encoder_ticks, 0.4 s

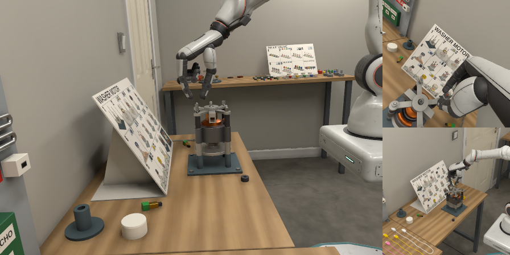R joints 15 -2 118 27 39 -63, 596 -40 1022, 5 6 -100, 97 22 6, 6, tips 22 46 177, 22 86 178, 9 62 105, -14 57 94, -30 56 84. Torso joints 470. Base. Camera 599 871 1165, 2 -96 -27, -100 0 -6
2219,2021,3390,2356,2496,1333,6,22,46,177,22,86,178,9,62,105,-14,57,94,-30,56,84,470,0,0,2048

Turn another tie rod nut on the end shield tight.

2158,1991,3413,2215,2411,1711,7,22,46,177,22,86,178,9,61,105,-14,57,94,-30,56,84,470,0,0,2048
